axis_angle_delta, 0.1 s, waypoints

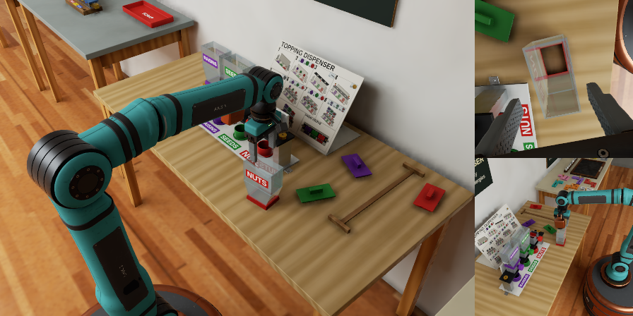R 547 107 201, 0 1 -100, -97 -22 0, 74. Base. Camera -52 -683 1000, 41 65 -64, 82 -56 -4

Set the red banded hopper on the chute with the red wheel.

position: 0.0 -0.2 -1.3; rotation: -0.96 -0.12 -0.26 0.2
base: 0.0 0.1 0.0
